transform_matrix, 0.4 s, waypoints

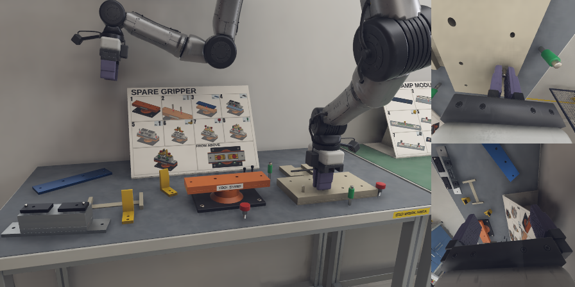R 435 -256 313, 14 13 -98, 1 -99 -13, 94. L -120 44 41, 0 0 -100, -1 100 0, 9. Base. Camera 336 771 392, -21 -94 -28, -98 21 0
right matrix: 0.990 0.008 0.139 0.435 -0.010 -0.991 0.131 -0.256 0.138 -0.131 -0.982 0.313; gripper: 0.094
left matrix: -1.000 -0.013 0.000 -0.120 -0.013 1.000 0.002 0.044 0.000 0.002 -1.000 0.041; gripper: 0.009
base: 0.000 0.000 0.000

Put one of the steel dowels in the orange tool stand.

left matrix: -1.000 -0.012 0.000 -0.120 -0.012 1.000 0.002 0.044 0.000 0.002 -1.000 0.043; gripper: 0.000
